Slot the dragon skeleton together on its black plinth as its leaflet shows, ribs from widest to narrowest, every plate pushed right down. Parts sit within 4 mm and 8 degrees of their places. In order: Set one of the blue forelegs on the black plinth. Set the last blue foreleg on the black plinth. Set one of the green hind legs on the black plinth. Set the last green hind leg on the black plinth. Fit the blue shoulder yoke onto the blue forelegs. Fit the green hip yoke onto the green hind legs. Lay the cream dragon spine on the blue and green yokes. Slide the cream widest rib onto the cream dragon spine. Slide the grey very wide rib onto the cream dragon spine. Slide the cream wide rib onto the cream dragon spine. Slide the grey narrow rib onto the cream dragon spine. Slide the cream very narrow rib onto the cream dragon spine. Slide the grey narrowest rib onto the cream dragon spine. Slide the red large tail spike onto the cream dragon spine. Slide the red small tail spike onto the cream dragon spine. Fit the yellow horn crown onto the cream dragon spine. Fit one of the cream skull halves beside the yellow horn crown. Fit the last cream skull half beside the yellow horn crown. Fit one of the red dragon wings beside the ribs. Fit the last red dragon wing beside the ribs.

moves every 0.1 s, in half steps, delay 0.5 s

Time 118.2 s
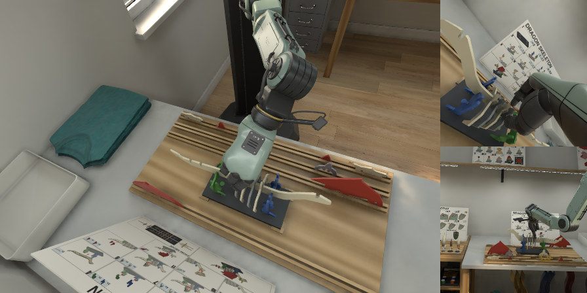C557 R495627309471595511451495413016t519532648i521580650m508553583r487550573e518577417

R505476535502478496500
R505488542502466494500
R505496546503458492500
R505502546503450492500
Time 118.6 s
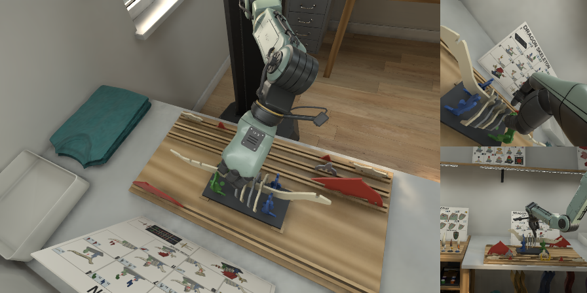C557 R495623309471595510451495413013t519533648i520579650m508551587r487549579e518577417

R505504544503446492500
R505510546503444490500
R505512544503442488500
R503512544503442488500
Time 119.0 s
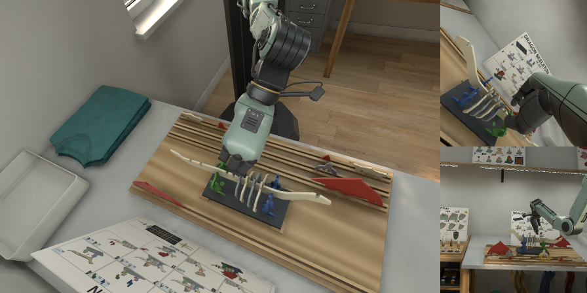C557 R497618315472596506466496406013t519533648i520579650m508552589r487548579e516581425

R503514544505444490500
R503518542505444490500
R503518540505444488500
R503520540505444488500
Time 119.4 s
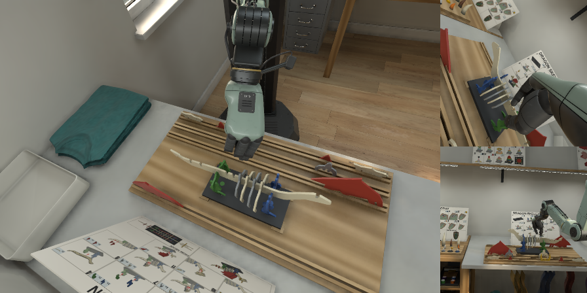C557 R498619325477597498505499400013t519533648i520579650m508552589r487548579e513585439

R503522538505444490500
R501526536505452490500
R502530532505460492500
R502534528502472494500
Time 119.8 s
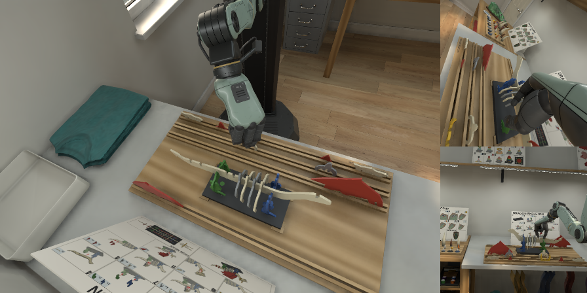C557 R499622335486599491547499412013t519533648i520579650m508552589r487548579e510586444

R502536520502482496500
R501530512
R500520504
R500510500
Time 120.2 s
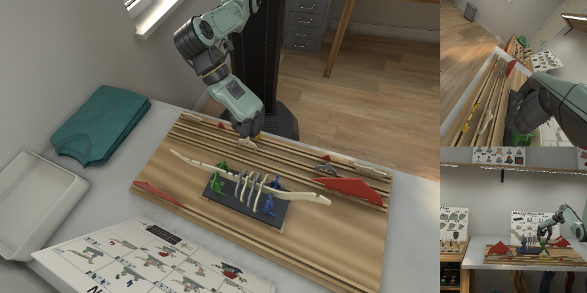C557 R501626343496599490578497438013t519533648i520579650m508552589r487548579e507586442

hold
hold
hold
R500506500500498500500
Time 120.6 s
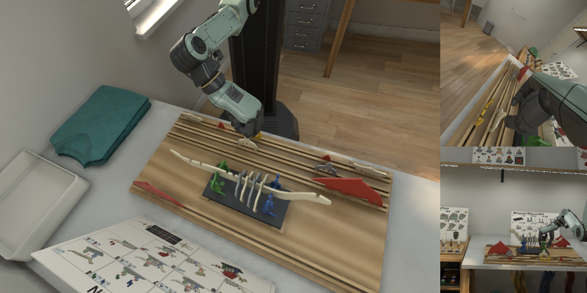C557 R501634348501600491587495451013t519533648i520579650m508552589r487548579e506586442

R500512500
R500518500
R500522500
R500524500
R500522500t500501500i500497500
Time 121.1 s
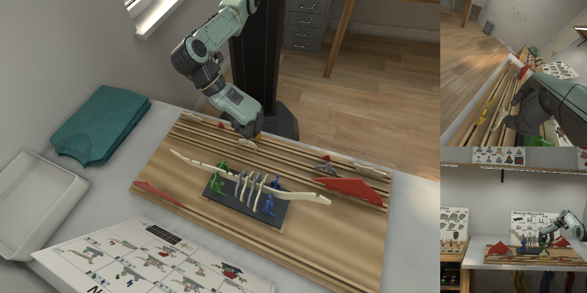C557 R501635348501600491587495450013t519533648i520579650m508552589r487548579e506586442

R500514500t500504500i501494500
R500508500t500504500i501494500
Rt500504500i501494500
Rt500504500i501494500
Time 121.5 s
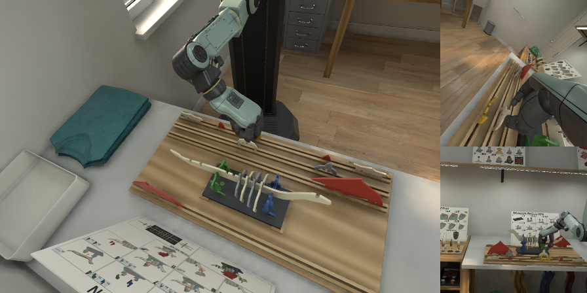C557 R501639348501600491587495451013t519533648i520579650m508552589r487548579e506586442

Ri501494500
Rt500504500i501494500
Rt500502500i500496499
Rt501506498i501493497m500500498r500500498
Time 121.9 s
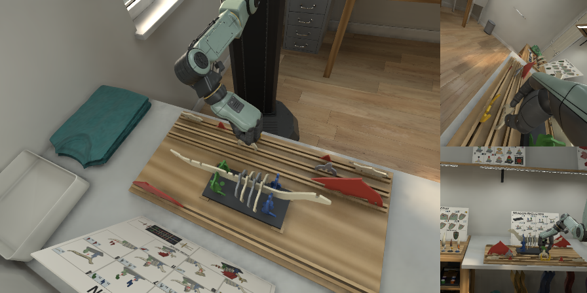C557 R501642348501600491587495451008t520536648i521574650m508552589r487548579e506586442

Rt501508497i501491496m500500496r500500496
Rt501509497
R500498500t500510497i501490497m500500496r500500496
R500490500m500500496r500500497
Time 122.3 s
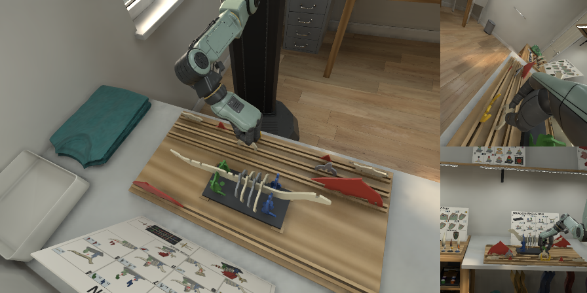C557 R501642348501600491587495451003t520539649i522570651m508552589r487548579e506586442

R500478500t501510498m500500496r500500497
R500462498500502500500m500500496r500501497
R500450496500508498500
R499446492502518498500m500500496r500501497
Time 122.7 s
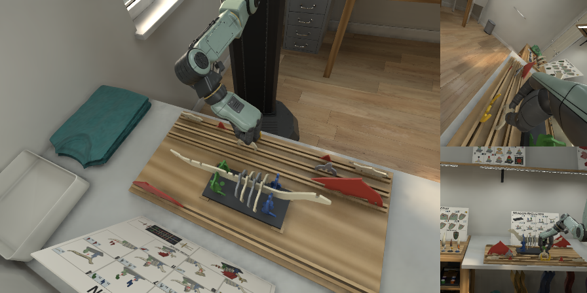C557 R501642348501600491587495451002t520539648i522568650m508552586r487548576e506586442

R495446486502528500500
R496448480502542502500m500501497r500501497
R494450473500552500500
R492452469500558500500
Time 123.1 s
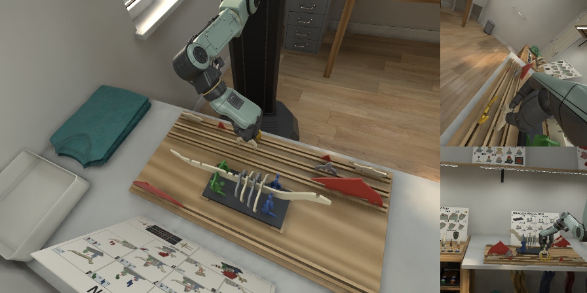C557 R501637348501600491587495451002t519540649i522568650m508552581r487549572e506586442

R491456463500560500500m500501499r499501499
R491460459500560502500
R489464455500562502500
R488468453500562502500
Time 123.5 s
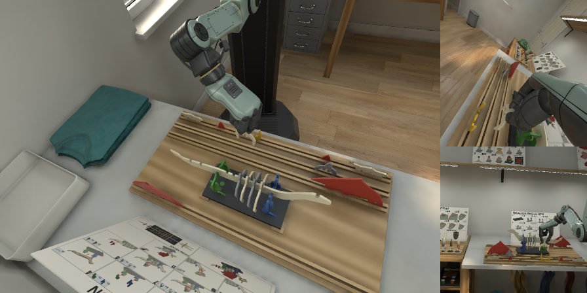C557 R500625345499600492574496433002t519540649i522568650m508553577r487550569e507586444

R488470451500562502500
R488476447500560502500
R486480445502560502500
R484488445502556502500
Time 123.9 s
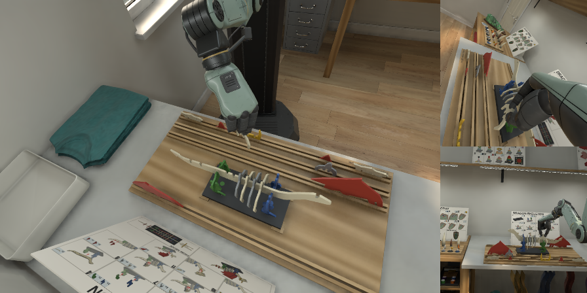C557 R498616337496600494537496407002t519540649i522568650m508554576r486551567e509586444

R484496445500548502500
R486510449500534502500
R489524455500522502500
R492540473500512502500
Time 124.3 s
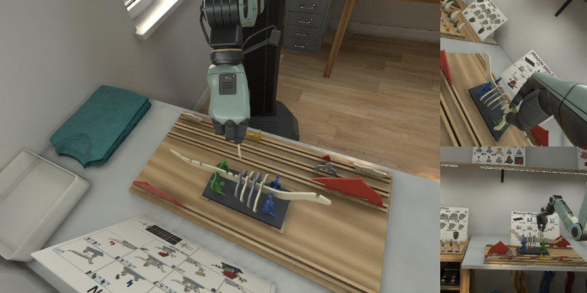C557 R495609326493600498490497401002t519540649i522568650m508554576r486551567e511585436

R497550492
R500542500
R500526502
R500512500500500500500
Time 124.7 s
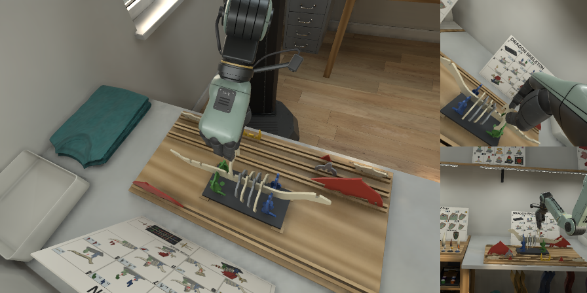C557 R492608314493600501456498410002t519540649i522568650m508554576r486551567e512580424

hold
hold
hold
R500500502
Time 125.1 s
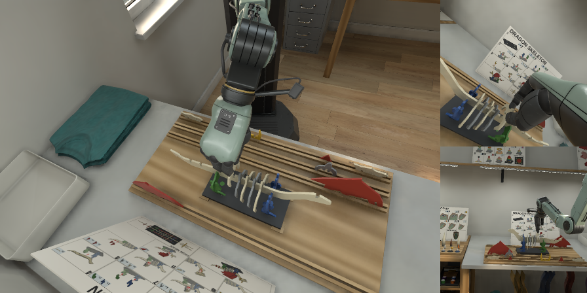C557 R491617311492600502451498413002t519540649i522568650m508554576r486551567e512580422

R500504502498502500500
R498506500498506500500
R500508500
R500510500
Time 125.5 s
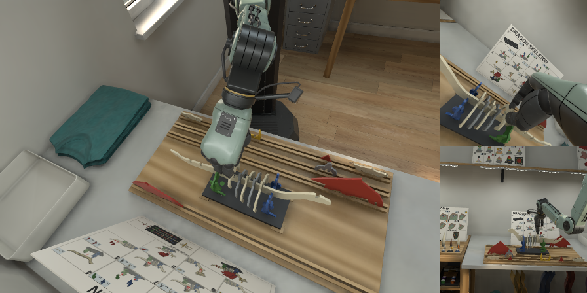C557 R491619311492600502451498413002t519540649i522568650m508554576r486551567e512580422

R500512500
R500510500
R500510500
R500512502
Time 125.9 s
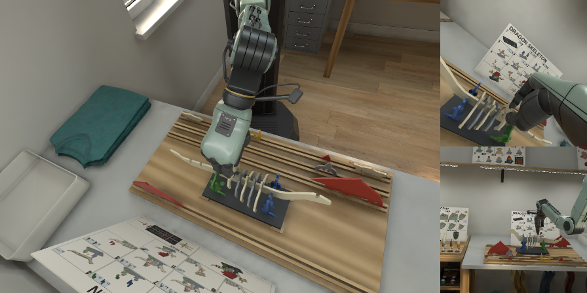C557 R491619311493600501449497414002t519540649i522568650m508554576r486551567e513580423

R500512502
R500510500
R500510500
R500510500
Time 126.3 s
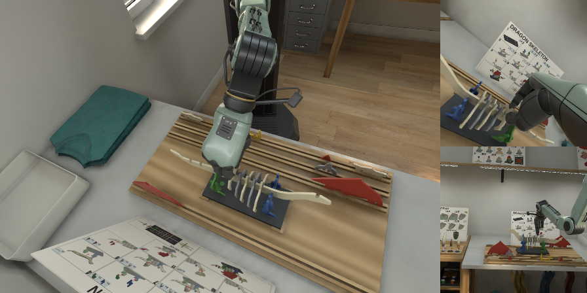C557 R491622311492600501449497414002t519540649i522568650m508554576r486551567e513580423

R500510500
R500510500
R500510500
R500510500
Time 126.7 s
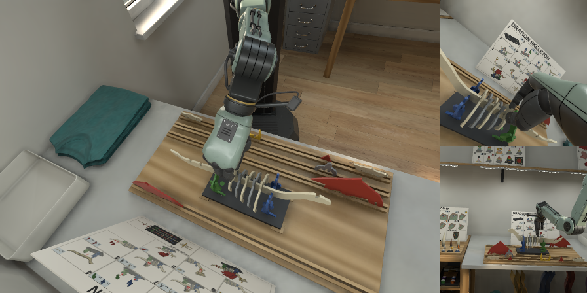C557 R491624311492600501449497414002t519540649i522568650m508554576r486551567e513580423

hold
hold
hold
Rt502507498i501493498
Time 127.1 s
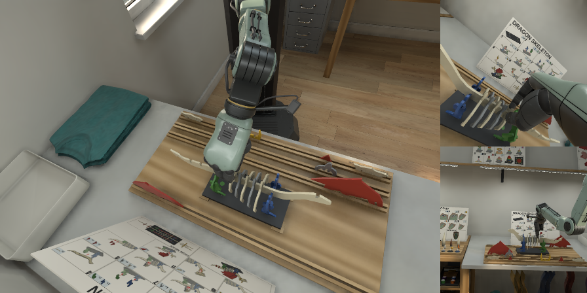C557 R491627311492600501449497414002t519540649i522568650m508554576r486551567e513580424

R500502500t500502499i500498499
Rt500499500i500501500
hold
Rt500499500i500501500
Rt500499500i500501500
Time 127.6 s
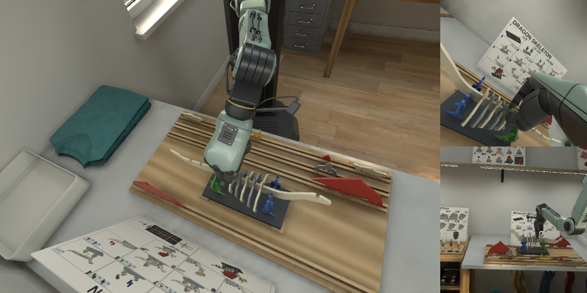C557 R491627311492600501449497414003t519540649i522568650m508554576r486551567e513580424

Rt500497500i499503500
Rt501493500i499509500m500499503r500499504
Rm500498505r500499506
Rt500497500m500499509r500499507
R500496500t500501500m500501506r501499507
R500488500t500502500m500500504r501499506
R500478500t500502500m499500503r501499505
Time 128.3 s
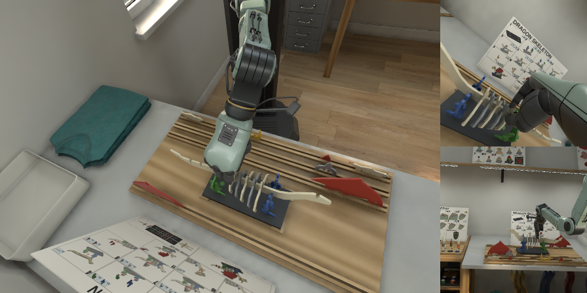C557 R491628311492600501449497414007t519537649i521571650m508554576r486551567e513580424

R502466500m499500503
R512458503500496500500
R534462505500486500500m500500503
R554470508500478498500
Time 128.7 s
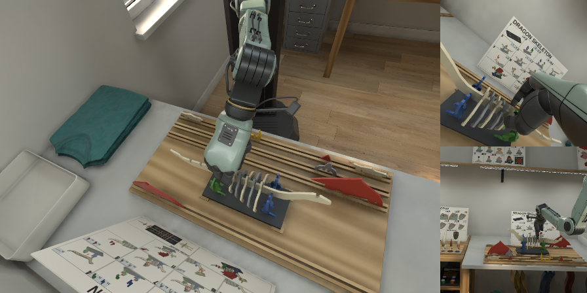C557 R491627311492600501449497414015t519532649i521579651m508553584r486550575e513580424

R565482511500466498500
R573494514500456500500
R573502514500448500500
R571504511500444498500
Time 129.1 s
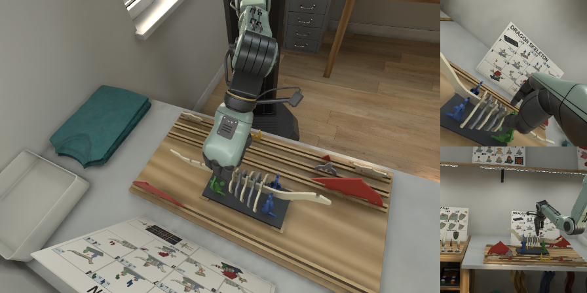C557 R492620311492600501450497414014t520533649i521580651m508553587r487549580e513580423

R571508511498442498500
R573512512498442498500
R571516511500442498500
R571518511500442498500
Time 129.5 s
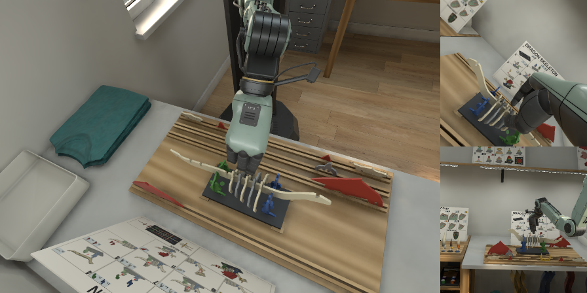C557 R506616313492600499473497404013t520533649i521580651m508553589r487549580e515582427

R569520511498442498500
R567522511498442498500
R567524511500442498500
R568528509500444498500
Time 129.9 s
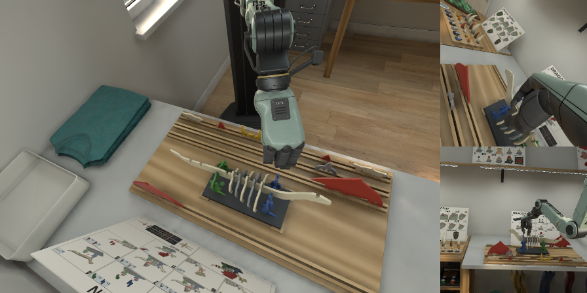C557 R522618316494600495516496401013t520533649i521580651m508553589r487549580e516583431

R566534509500450498500
R560538509500460498500
R546542507500472498500
R530540504500484498500
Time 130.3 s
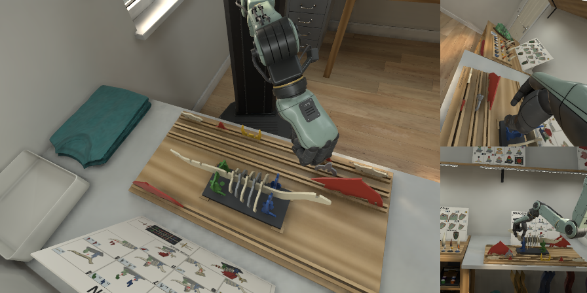C557 R537622318496600492557496418013t520533649i521580651m508553589r487549580e516583429

R514532503500492498500
R504522502
hold
hold
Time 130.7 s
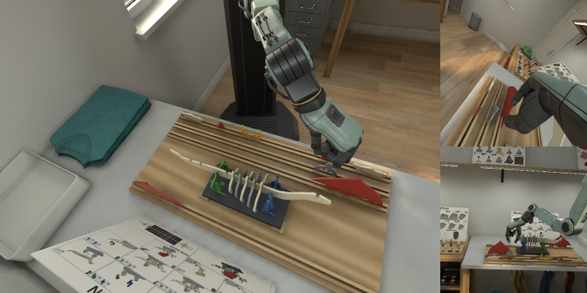C557 R552629321499600491583496444013t520533649i521580651m508553589r487549580e518580424

hold
R500502500
R500506500
R498512500
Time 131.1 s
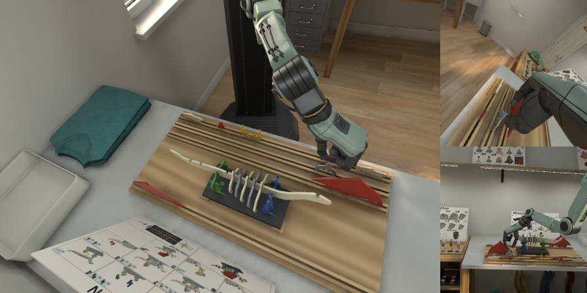C557 R556636321501600491587495451013t520533649i521580651m508553589r487549580e519580422

R498518500
R500522500
R500522500
R500520500t500502500i500496500
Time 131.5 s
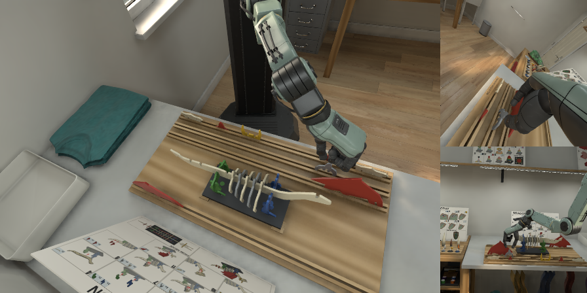C557 R556637321501600491587495451013t520533649i521580651m508553589r487549580e519580422

R500514500t500505500i501493500
R500510500
R500504500500502500500t500505500i501493500
Rt500504500i501493500
